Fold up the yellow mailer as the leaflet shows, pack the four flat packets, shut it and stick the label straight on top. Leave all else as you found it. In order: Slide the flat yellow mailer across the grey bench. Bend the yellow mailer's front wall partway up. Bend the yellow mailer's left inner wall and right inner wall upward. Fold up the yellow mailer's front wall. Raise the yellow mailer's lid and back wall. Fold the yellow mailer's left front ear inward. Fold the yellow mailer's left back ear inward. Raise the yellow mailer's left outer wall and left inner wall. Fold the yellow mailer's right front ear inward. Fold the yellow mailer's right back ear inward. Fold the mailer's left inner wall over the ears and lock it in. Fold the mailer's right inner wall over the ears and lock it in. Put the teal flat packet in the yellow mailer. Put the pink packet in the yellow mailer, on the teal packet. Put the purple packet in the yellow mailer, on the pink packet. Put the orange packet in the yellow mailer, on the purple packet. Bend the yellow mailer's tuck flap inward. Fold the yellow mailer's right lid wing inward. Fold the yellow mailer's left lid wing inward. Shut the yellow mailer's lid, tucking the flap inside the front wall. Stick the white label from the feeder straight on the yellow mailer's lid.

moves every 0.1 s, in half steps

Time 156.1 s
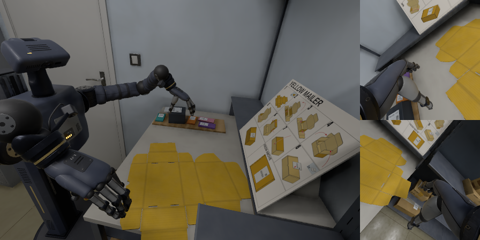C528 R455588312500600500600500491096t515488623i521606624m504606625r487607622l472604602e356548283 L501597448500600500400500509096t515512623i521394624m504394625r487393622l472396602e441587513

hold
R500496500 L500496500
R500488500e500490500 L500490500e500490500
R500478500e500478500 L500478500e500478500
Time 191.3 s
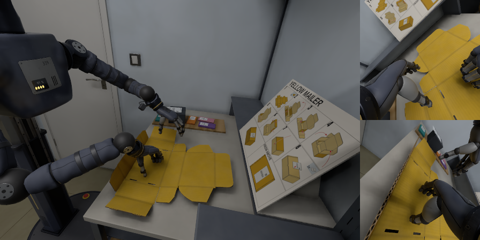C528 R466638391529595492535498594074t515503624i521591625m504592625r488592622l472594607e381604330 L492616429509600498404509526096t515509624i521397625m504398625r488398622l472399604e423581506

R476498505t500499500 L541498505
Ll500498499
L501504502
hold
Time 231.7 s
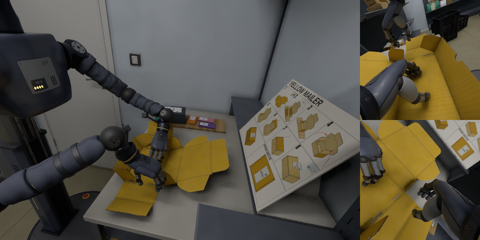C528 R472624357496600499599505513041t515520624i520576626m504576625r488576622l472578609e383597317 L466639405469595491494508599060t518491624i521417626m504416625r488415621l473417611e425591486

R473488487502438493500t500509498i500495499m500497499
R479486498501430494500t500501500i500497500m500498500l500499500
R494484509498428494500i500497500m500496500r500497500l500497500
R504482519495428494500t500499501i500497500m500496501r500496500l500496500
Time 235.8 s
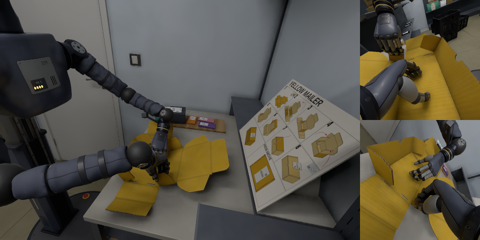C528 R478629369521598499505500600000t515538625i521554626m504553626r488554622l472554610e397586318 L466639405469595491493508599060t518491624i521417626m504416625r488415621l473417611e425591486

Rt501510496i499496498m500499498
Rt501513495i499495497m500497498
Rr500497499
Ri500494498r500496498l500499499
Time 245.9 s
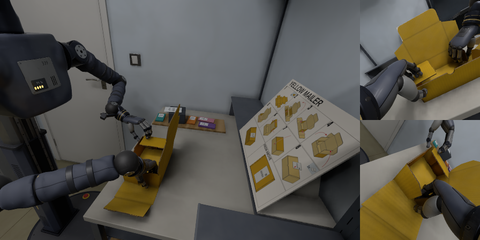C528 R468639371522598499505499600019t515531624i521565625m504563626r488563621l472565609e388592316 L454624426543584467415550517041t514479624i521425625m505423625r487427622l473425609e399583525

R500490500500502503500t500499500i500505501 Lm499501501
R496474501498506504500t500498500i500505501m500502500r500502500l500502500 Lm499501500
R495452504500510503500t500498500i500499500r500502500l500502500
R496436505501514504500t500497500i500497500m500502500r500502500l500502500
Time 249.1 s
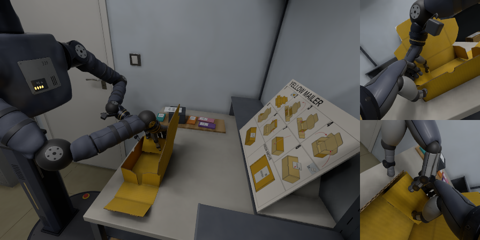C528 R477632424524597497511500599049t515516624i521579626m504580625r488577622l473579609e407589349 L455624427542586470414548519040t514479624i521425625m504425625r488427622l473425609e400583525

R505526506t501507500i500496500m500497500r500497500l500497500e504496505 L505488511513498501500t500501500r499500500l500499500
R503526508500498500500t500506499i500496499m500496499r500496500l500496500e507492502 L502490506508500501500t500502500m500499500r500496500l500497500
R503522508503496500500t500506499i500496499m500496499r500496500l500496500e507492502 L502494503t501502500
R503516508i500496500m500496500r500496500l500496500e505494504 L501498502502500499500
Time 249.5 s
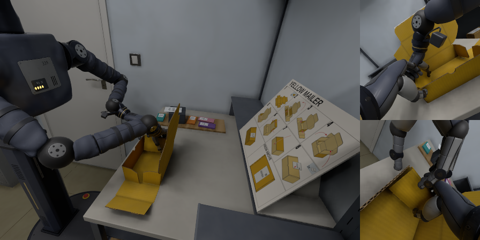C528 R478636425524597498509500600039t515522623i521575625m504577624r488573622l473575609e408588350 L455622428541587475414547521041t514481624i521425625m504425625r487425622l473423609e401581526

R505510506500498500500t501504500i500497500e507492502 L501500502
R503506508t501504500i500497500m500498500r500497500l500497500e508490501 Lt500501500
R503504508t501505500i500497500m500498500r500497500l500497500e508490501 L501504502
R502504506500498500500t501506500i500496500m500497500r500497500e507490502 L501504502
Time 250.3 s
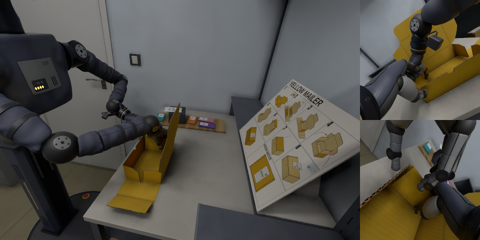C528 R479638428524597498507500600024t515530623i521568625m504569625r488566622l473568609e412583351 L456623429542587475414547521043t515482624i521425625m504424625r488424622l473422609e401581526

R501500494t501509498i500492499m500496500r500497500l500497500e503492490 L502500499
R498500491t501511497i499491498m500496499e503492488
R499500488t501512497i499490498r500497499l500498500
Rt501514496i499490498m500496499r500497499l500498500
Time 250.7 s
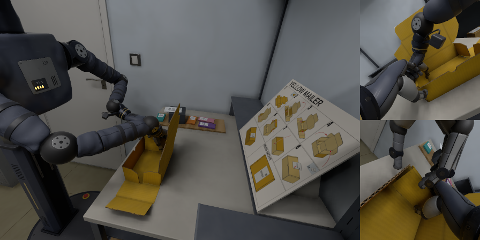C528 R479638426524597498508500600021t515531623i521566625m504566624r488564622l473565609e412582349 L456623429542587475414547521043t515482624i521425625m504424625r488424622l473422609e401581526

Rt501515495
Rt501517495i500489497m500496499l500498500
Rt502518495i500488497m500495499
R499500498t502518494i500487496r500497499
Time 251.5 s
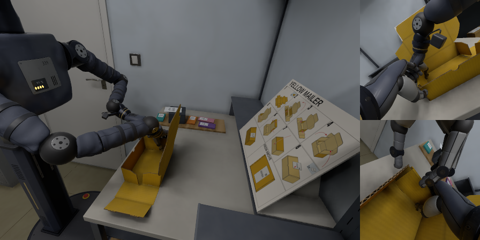C528 R479638426524597498507500600008t514538622i520561624m504560624r488560620l473561609e412582348 L456623429542587475414547521043t515482624i521425625m504424625r488424622l473422609e401581526

Rt503520492i500486496m500495499l500498500
Rt503520492i500486496m500495499r500499500
Rt503519491i499484494m500494498l500497500
Rt503521490i499483493m501493497 L499504498
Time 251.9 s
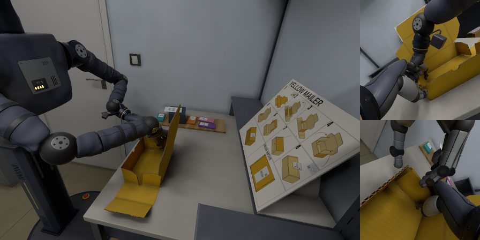C528 R479638426524597498508500600004t515540622i521560625m504559624r488559620l473558609e412582348 L456623429542587475415547521043t515482624i521425625m504424625r488424622l473422609e401581526

Rt503523489i499482493m501493497r500499500l500498500 L499510498
L500516500
L502520499
L502528499
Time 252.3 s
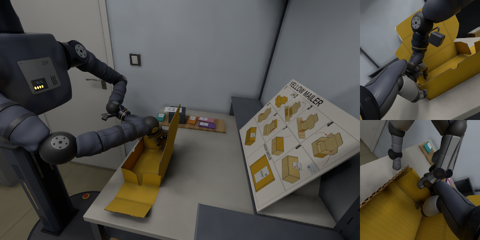C528 R479638426524597498508500600004t515540622i521559625m505558624r488558620l473557609e412582348 L456624429544586475415549521043t515482624i521425625m504423623r488424622l473422609e400582525

L502532499m500501502
L502534499
hold
Lm499503504
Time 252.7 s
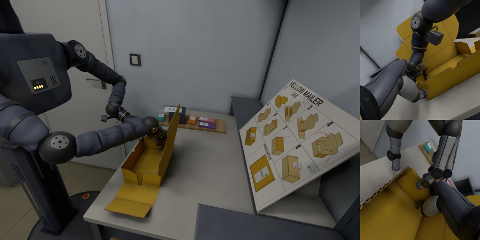C528 R478638426524597498508500600004t515540622i521559625m505558624r488558620l473557609e412582349 L456625429546585475417551521044t515482624i521425625m504422623r488424622l473422609e399583525

hold
Lm499504504
Lm499504505
hold
Rt502516494i500488496m500495499r500499500 Lm500504505
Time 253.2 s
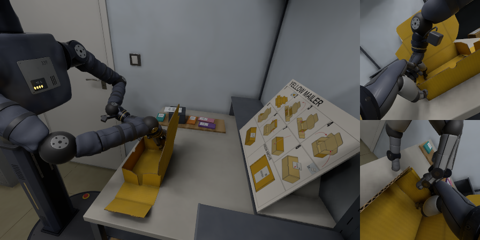C528 R478638426525597498508500600004t515540622i521559625m505558624r488558620l473557609e412582349 L455625428546585474417551521043t515482624i521425625m504423624r488424622l473422609e399583525

Rt500504499i500497499m500499500r500499500 Lm500504504
Rt500499500i500501500m500501500r500501500l500501500 Lm500504504
Rt500498500i500502500m500503500r500503500l500503500
Rt500497499i500503499m500504499r500505500l500504500 Lm500504503
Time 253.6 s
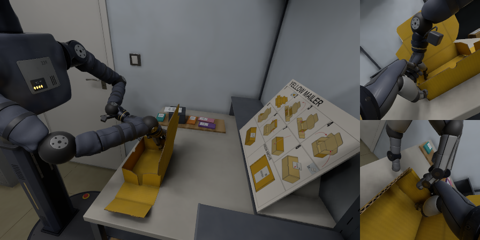C528 R478638426524597498508500600008t515538623i521561625m504559625r488558620l473558609e412582348 L455624428546585475417552521043t515482624i521425625m504423626r488424622l473422609e399583525

Ri500503500r500503500l500504500
Rt500498500m500501500 Lm500505502
Ri499500500m500499500 Lm500509501
Rt500496501i500501500m500501501r500503500l500507500
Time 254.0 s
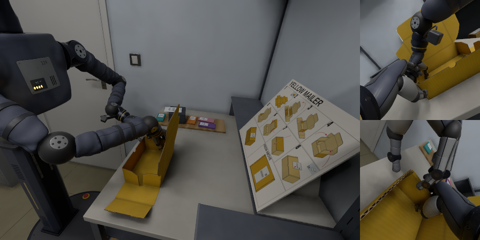C528 R478638426524597498507500600014t515535623i521564625m504562624r488562620l473562609e412582348 L455625428547585475417552521045t515482624i521425625m504420627r488424622l473422609e399584525

R506498501t500495501m500503501r500504501 L506530501m500510500
R505494504t500493501i501504500m500505501r500506501l500507500 L506528501m500511499
R505486504501504502500t500494501 L506524501m500512499
R502470503501508502500t500493500i500505500m500506500r500505500l500505500 L503520500
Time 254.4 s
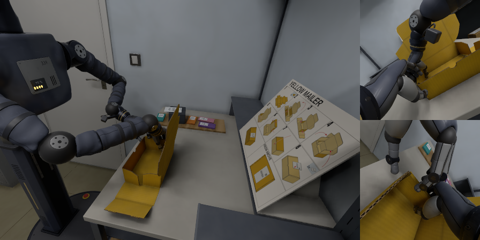C528 R478636427524597498509500600024t515528624i521567625m504566625r488568621l473570609e412582348 L456625428546585475417551521044t515482624i521425625m504421626r488424622l473422609e399583525

R504436502500514507500t500495500 L501514502m500512499
R504412502502518509500t500495500i500504500m500505500r500504500l500504500 L497506502
R504414502502516509500 L491492504m500512498
R501436502500512507500m500501500 L485478506m500512497
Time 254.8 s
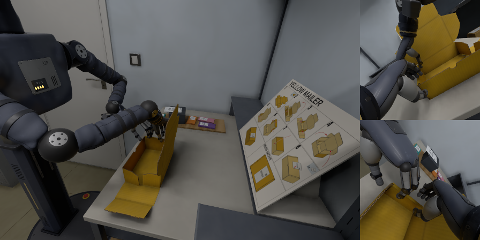C528 R479620427519598496520500598035t514522624i521571625m504572625r488572621l473575610e415576345 L455624429543587475415549522041t515482624i521425625m504427627r488424622l473422609e400582526

R498464501501506504500 L485466506
R496488488502504503500t501498500i500502500m500501500r500502500l500501500 L495462504502506506500m500495500e515470514
R484496452506512505500 L520464500507524512500m500492500e534440522
R477492418512518509500t500496500i500504500m500504500r500504500l500504500 L542468496513542518500m500492500
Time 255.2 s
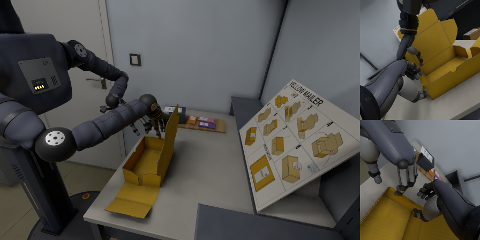C528 R477615423515599498526498596038t515520624i521573625m504573625r487574621l473576610e415576340 L455616430537589474415543529041t515482624i521425625m504429625r488424622l473422609e403575529

R473490399514522509500e457516400 L547474490516548518500m500496500
R467490395514524509500 L545478487517548517500
R466488393514524509500t500497500i500502500m500502500r500502500l500502500 L541482485517548517500t500501500i500499500m500498500r500499499l499499500
R464488380518530507500t500497500i500503500m500503500r500503500l500503500 L535486480518552514500
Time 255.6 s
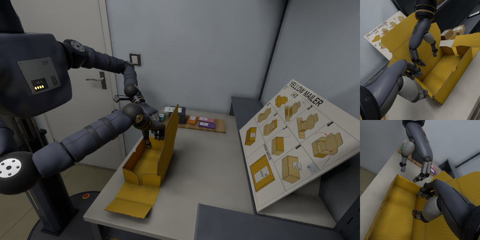C528 R471612404510599505541491591044t515517624i521576625m504576625r487577621l473579610e403579319 L463612428518596476424529559043t515482624i521425625m504425625r488424622l473422609e414560530

R463490361520536500500t500498500i500502500m500502500r500502500l500502500 L526492471521558512500t500502500i500498500m500498500r500498500l500498500
R461496352521544495500t500496500i500504500m500504500r500504500l500504500 L515496457523560508500t500504500i500495500m500496500r500496500l500495500
R462502354519550489500t500498500i500502500m500501500r500502500l500501500 L506498444524560505500t500502500i500498500m500498500r500498500l500498500
R466508366518552484500t500495500i500505500m500505500r500505500l500504500 L499502441520558503500t500506500i500494500m500494500r500494500l500494500
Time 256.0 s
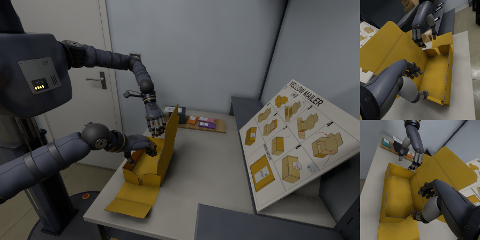C528 R463610375515597517565478573052t515514624i521580625m504580625r487581621l473583610e377581296 L467611421502599488455511589049t515485624i522421625m504421625r488421622l473418609e429552519

R470510381516550481500t500499500i500501500m500501500r500501500l500501500 L497504445516552501500t500502500i499499500m500499500r500499500l500499500
R478508417509536486500t500497500i500503500m500503500r500503500l500503500 L496518458510540497500t500504500i499496500m500496500r500496500l500496500
R488506454504520492500m500502500 L495534469503528498500
R497504482 L496566478500520500500
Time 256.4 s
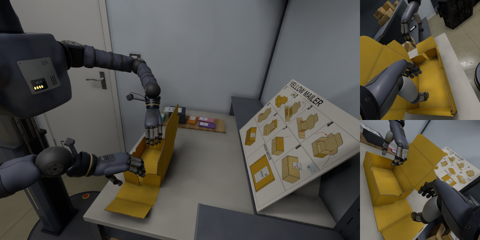C528 R458612352532593519581463546059t515510624i521583625m504583625r487584621l473587610e356580288 L466615409500600499490501600058t515489624i521417625m504417625r488416622l472413609e437554507

L498598484500514500500e507542465
L497604490500510500500
L498588494
R500500500 L499566498
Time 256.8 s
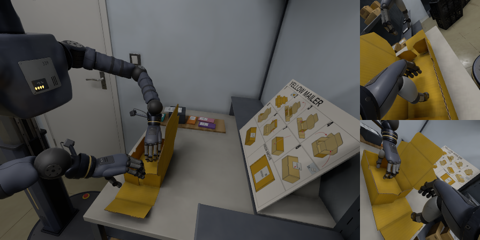C528 R458612351532593518581463545060t515510624i521584625m504584625r487585621l473587610e356580288 L466635407500600499498501600059t515490624i521416625m504416625r488415621l472413609e438563501

L498550501
L500530500
hold
hold
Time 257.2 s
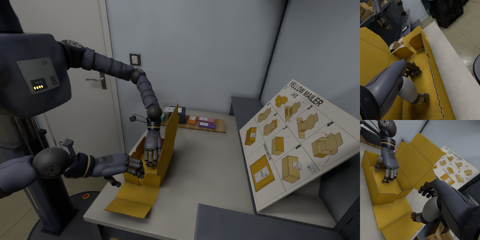C528 R457612351533593518581462545060t515510624i521584625m504584625r487585621l473587610e356580288 L466640406501600499498501600061t515492624i520416625m504416625r488415621l472413609e438566498

L499520506
Lm500500501
Lt500497501i501499500
hold
Re494514509
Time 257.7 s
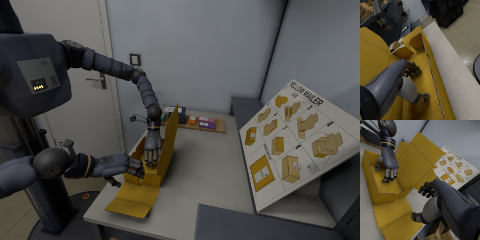C528 R457612351533593518581463545060t515510624i521584625m504584625r487585621l473587610e356580288 L466640406501600499498501600061t515492624i521416625m504416625r488415621l472413609e438566499

Re489536525 Lt501496501
Re486552538 Lm500499501
Re486558545 Li499500500
Re486560552 Lm500499500
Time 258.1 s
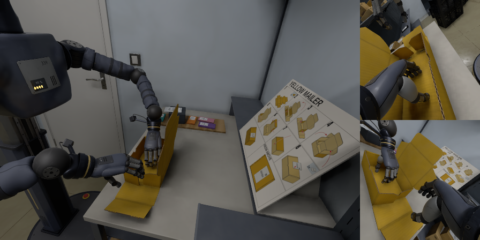C528 R457612351533593519581462545060t515510624i521584625m504584625r487585621l473587610e353590295 L466640406501600499498501600061t515492625i521416625m504416625r488415621l472413609e438566499

Re489560560 Lt500496500
Re493558565 Lt500497500
Re496556572 Lt500496500i500502500m500501500
Re500552577 Lt500492500i500505500m500503500
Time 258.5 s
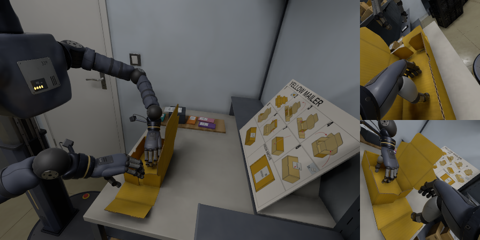C528 R457612351533593519581462545060t515510624i521584625m504584625r487585621l473587610e351602309 L466640406501600500498500600061t515492624i521416625m504415625r488415621l472413609e438566499

Re505548581 Lt500493500i500504500m500502500
Re507536570 Lt500494500i500501500
Lt500495500i500499500m500501500
Lt500497500i500498500
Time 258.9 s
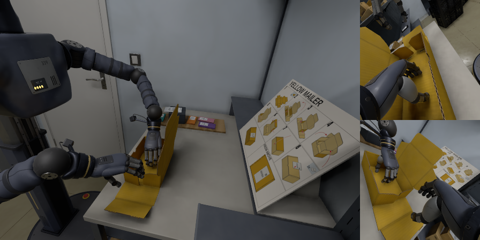C528 R457612351533593519581462545060t515510624i521584625m504584625r487585621l473587610e352609322 L466640406501600500498500600058t515491624i521419625m504416625r488415621l472413609e438566499

hold
Lt500498500i500498500
hold
R502506493502504499500t500499500i500501500m500501500r500501500l500501500 Li500497500
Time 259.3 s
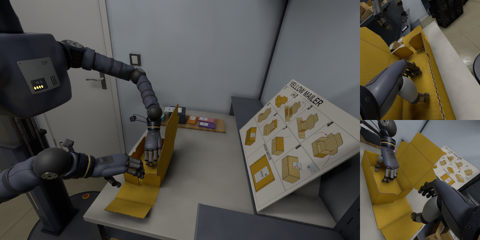C528 R457612351533593518581463545060t515510624i521584625m504584625r487585621l473587610e352609322 L466640406501600499498501600059t515492624i521419625m504416625r488415621l472413609e438566499

R503516483502508499500i500500501m499500500r500500501l500500499
R501524474500510497500t500498500i500502500m500502500r500502500l500501500
R499528468502510496500t500499500i499500500m500501500r500501500 Lt500498500m500499500
R497530465502506493500t500497500i500503500m500503500r500503500
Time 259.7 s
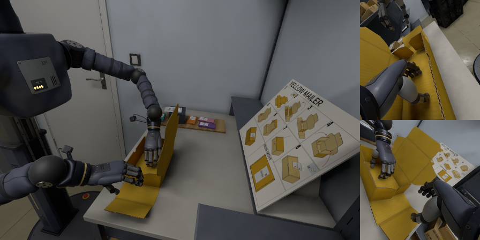C528 R457616346536592517583460539063t514508624i521585625m504586625r487586622l472589609e347610323 L466640406501600499498501600060t515492624i521417625m504416625r488415621l472413609e438566499

R497530462506500491500t501500500i500501500m501500500r501500500l500501500
R493530460509488486500t501494500i500506500m500505500r500505500l500505498e469492481
R488530457513474478500t500498500i500501500m500501500r500500499l500502499e474492482
R488532464515470474500t500493500i500507500m500507500r500507500l500506498e487496492
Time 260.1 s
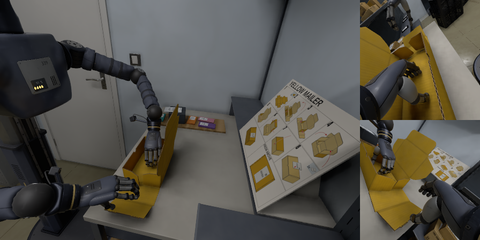C528 R455622338544586527574448543070t515504624i521590625m504589625r488589622l473590609e341609320 L466640406501600499498501600060t515492624i521417625m504416625r488415621l472413609e437566499

R493530478515476477500t500497500i500501500m500501500r500501500l499503499
R499532498513484483500t500493500i500507500m500507500r500508500l499507497
R504532512509490488500r500505500l499506498 Lt500498501
R506530528509494488500i500504500
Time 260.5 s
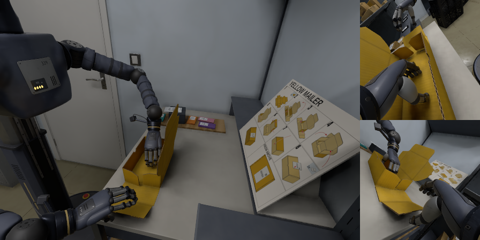C528 R454628337551576541559435547083t515498624i521596626m504595625r488596622l473594607e342610323 L466640406501600499498501600060t515492624i521417625m504416625r488415621l472413609e437566499

R507526540509498486500
R507518550512500486500
R509510556512500486500
R509504556509500488500
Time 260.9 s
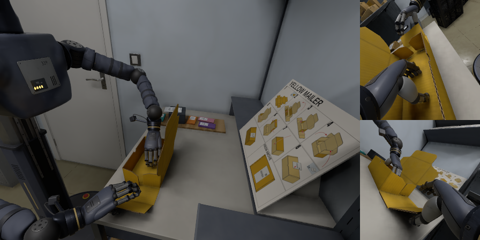C528 R455631347559566547551425541085t514497624i521597626m504597625r488597622l472598606e342614333 L466640406501600500498500600060t515492624i521417625m504416625r488415621l472413609e438566499

R508504548507500492500
R507494537
R509480526500500500500
R509464518496498505500t501499500
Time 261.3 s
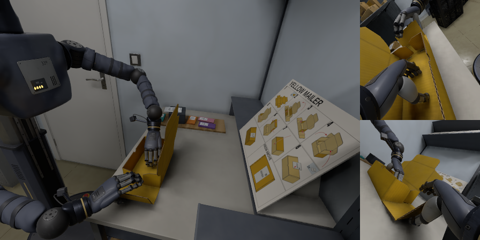C528 R456629355561562549549422539085t515497624i521597626m504597625r488597622l472598606e342615338 L466640406501600500498501600060t515492624i521417625m504416625r488415621l472413609e438566499

R510456520492496509500
R515454531486488515500
R517454547483478520500t502502501
R518460559478474524500
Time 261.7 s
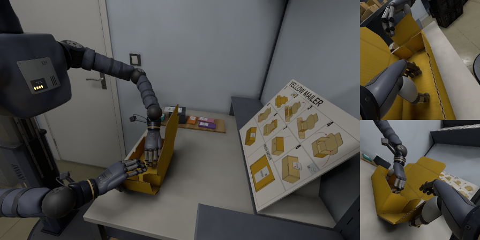C528 R458621360552571548552430549088t514494624i521597626m504597625r488597622l472598606e347612329 L466640406501600500498500600060t515492624i521417625m504416625r488415621l472413609e438566499

R519470566475474523500t502504501
R515482558479480518500t503505501
R512490543487488512500
R505500511500500503500t502505501
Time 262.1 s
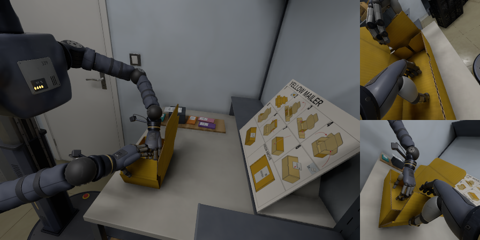C528 R460615372532585542551447568087t515496624i521597626m504597625r488597622l472598606e361609323 L466640406500600500498500600060t515492624i521417625m504416625r488415621l472413609e438566499

R497514472513514491500
R489528441520522483500
R484534425523524481500
R480534413521522482500t501501500
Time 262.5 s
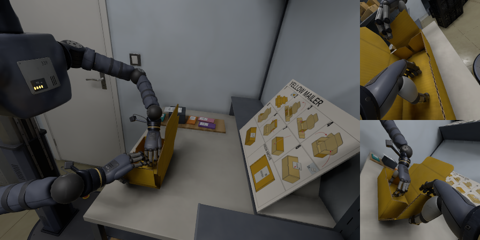C528 R459618365543578545553438557083t516499625i521597626m504597625r488597622l472598606e349611325 L466640406501600500498500600060t515492624i521417625m504416625r488415621l472413609e438566499

R472532404515516484500
R470526413509514488500t499498499
R477518432505516494500m500499500r500499500l500502499
R480506443500522507500t499501500i500499500l500499501
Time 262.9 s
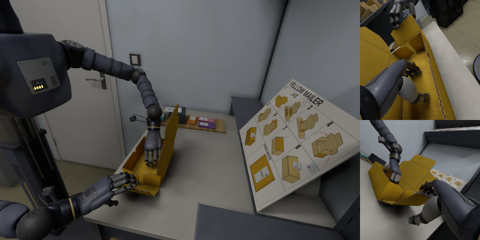C528 R452623345557567546553426542084t516498624i521597626m504597625r488597622l472598606e338612327 L466640406501600500498500600060t515492624i521417625m504416625r488415621l472413609e438566499

R473494443494530522500t499501500i500500499l500501499
R463478446493536535500t500503500i500499500r500498500l501496502e435470459
R454466457495538541500t500509501i500497501m500497500r500496500l500497501e438468463
R456470478502540543500t500502500i500497500m500499500l500498501e456484490
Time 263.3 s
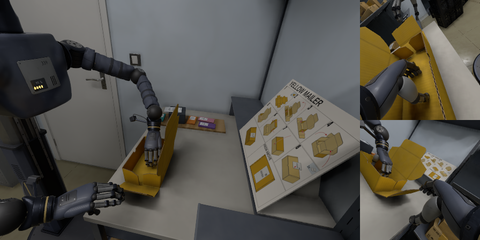C528 R444620333550582530577443529079t515502625i521596626m504595625r488594622l473595607e325606320 L466640406501600500498500600060t515492624i521417625m504416625r488415621l472413609e438566498

R466486498512542543500t500509500i500493500m500497500r500496500l500498501e479506525
R466504505522546541500t500499499i500499499m500496500r500498500e487522554
R456518508531548539500t500504500i500498500m500497500r500498500l500498501e482524573
R452524508532544534500t500509500i500495500m500495500
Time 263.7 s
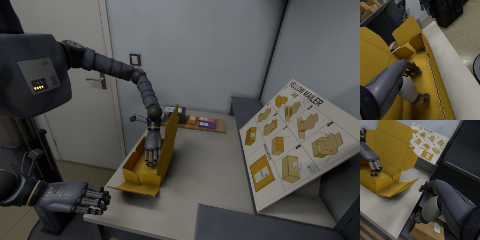C528 R434620334533590529594468493070t515506624i521591625m504591625r488591622l473593608e321609330 L466640406500600500498500600061t515492624i521417625m504416625r488415621l472413609e438566499

R460524507529536526500t500498500i500498500m500498500
R474518505522524516500
hold
hold
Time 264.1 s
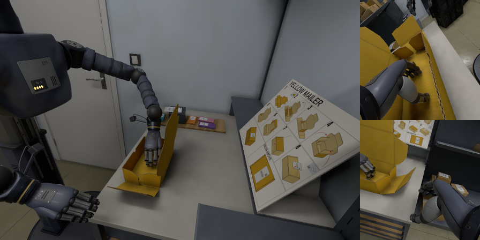C528 R427623335528588538594482471068t515506625i521589625m504589625r488590622l472592608e317610340 L466640406501600500498500600061t515492624i521417625m504416625r488415621l472413609e438566498

hold
hold
R507528522495518479500t500501500i500499500r500499500l500499500
R509550543486536458500
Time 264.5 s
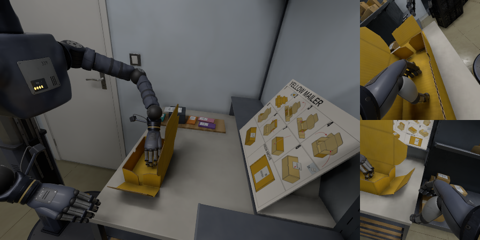C528 R428625336535587535591476467070t515505624i521589625m504589625r488590622l473591608e314611346 L466640406500600500498500600061t515493624i521418625m504416625r488415621l472413609e438566499

R504538539488530467500e443478601
Rl500499501e463480487
R504506499499502496500l500498501e474484427 Lt500500501i500499500
Rl500499501e481484417 Lt500501500
